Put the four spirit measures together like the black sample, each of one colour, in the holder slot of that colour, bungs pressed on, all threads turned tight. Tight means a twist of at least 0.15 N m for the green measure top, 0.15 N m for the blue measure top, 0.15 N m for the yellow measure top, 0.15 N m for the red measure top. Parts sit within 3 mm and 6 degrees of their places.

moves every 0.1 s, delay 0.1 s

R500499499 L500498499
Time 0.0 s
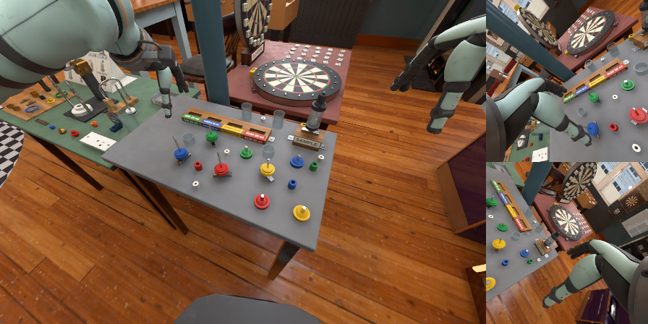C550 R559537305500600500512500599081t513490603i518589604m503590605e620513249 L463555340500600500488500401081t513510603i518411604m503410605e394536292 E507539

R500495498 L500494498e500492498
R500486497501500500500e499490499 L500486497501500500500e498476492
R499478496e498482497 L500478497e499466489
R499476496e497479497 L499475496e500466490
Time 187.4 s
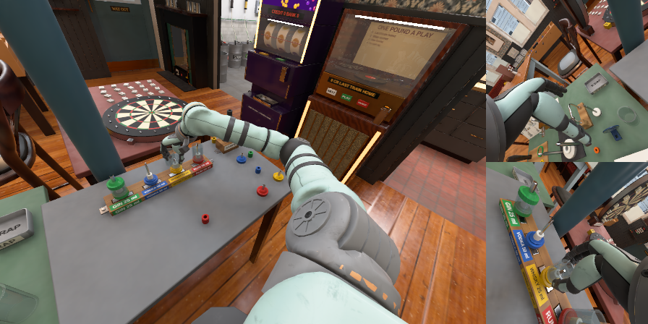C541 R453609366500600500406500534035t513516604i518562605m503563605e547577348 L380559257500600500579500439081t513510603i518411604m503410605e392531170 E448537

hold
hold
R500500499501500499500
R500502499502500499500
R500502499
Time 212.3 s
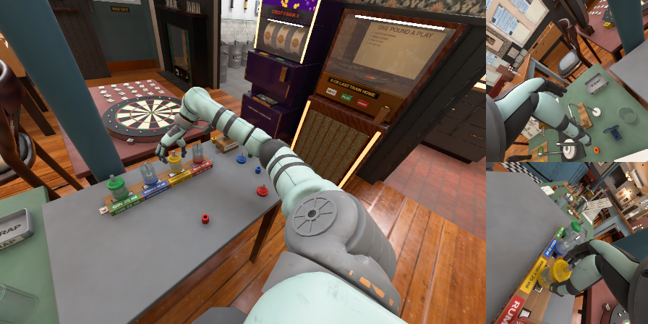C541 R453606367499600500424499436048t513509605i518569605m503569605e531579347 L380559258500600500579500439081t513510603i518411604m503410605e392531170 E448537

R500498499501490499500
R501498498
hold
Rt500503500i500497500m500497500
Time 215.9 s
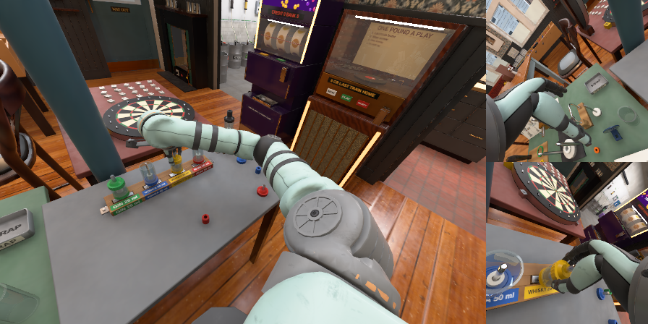C541 R454607367500600500496500600036t513514604i518563605m503563605e529577348 L380559258500600500579500439081t513510603i518411604m503410605e392531170 E448537

R501498500500488500500t500498500i500503500m500503500e507507499
R501498499500479500500t500496500i500505500m500505500
R501498499500467500500t500496500
R501498499499456500500t500497500i499503500
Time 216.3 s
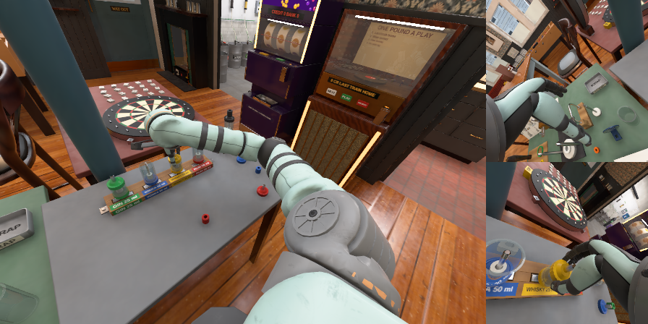C541 R454607367501600500477500597042t513512604i518566605m503566605e533578348 L381559257500600500579500439081t513510603i518411604m503410605e392531170 E448537

R501498499499451501500t500499500
R501498499500450501500
R501498499500451501500
R501498500499451501500e503504498
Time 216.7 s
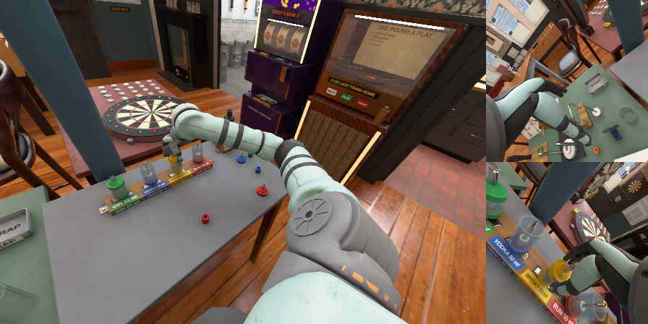C541 R454606366501600501419501559047t513509604i518569605m503569605e545578347 L380559257500600500579500439081t513510603i518411604m503410605e392531170 E448537

R501498500499451500500
R500499499499451500500
R500498499499451500500e471502501
R501498499499450500500
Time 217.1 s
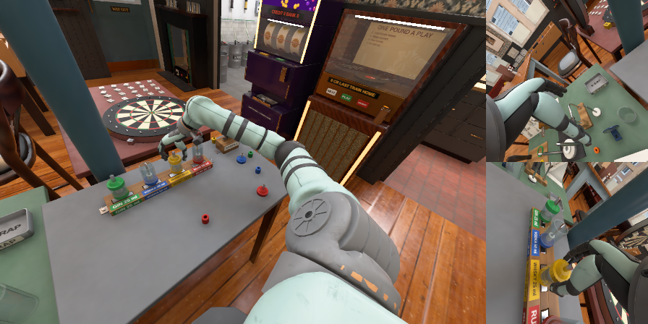C541 R454607367501600500401501487047t513509604i517569605m503569605e543579347 L380559258500600500579500439081t513510603i518411604m503410605e392531170 E448537

R501498498500450500500
R500498498500454500500
R500498499500472500500
hold
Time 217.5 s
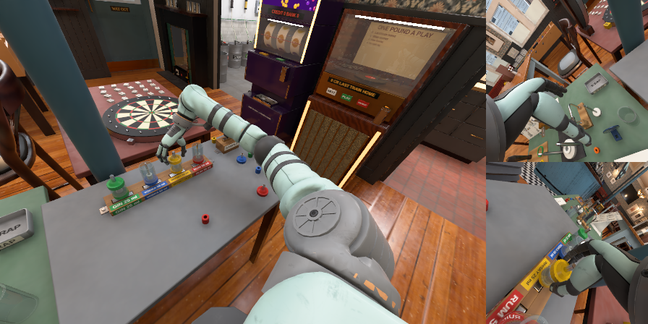C541 R454607366500600500435500424047t513509604i517569605m503569605e527576348 L380559257500600500579500439081t513510603i518411604m503410605e392531170 E448537

R501498498501498499500
hold
hold
R501499499500501500500t500504500i500497500m500497500
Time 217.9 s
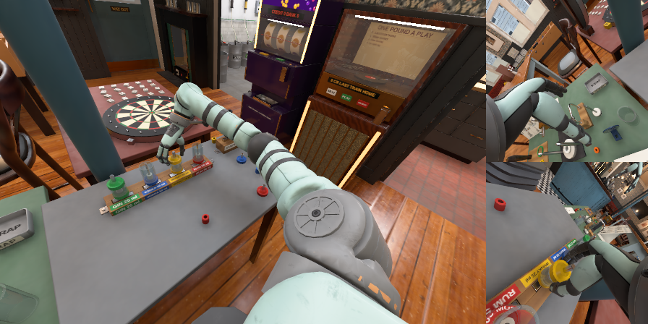C541 R454606366500600500443500418047t513509604i517569605m503569605e524575348 L381559257500600500579500439081t513510603i518411604m503410605e392531170 E448537

R501500499500502500500t500506500i500495500m500495500
Rm500495500
R501499498500501500500t500505500i500495500m500495500
R501498498500502500500t500504500i500495500m500495500
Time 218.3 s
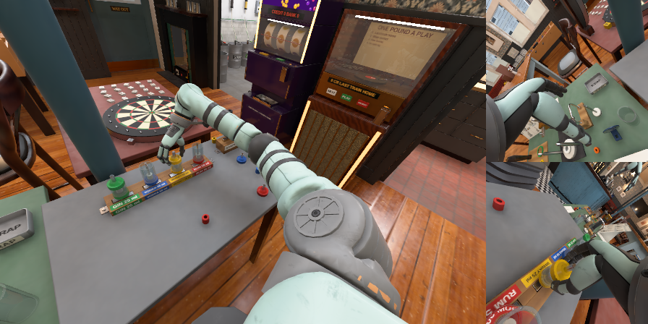C541 R454607366500600500441500419039t513513604i517565605m503565605e525575348 L381559257500600500579500439081t513510603i518411604m503410605e392531170 E448537

R501498499501502500500t500499500i500499500m500495500
R501499499501504500500t500501500i500499500m500499500
R501499499500507500500t501509499i500494499m500498499
R501499499500514500500t501518497i500489498m500496499
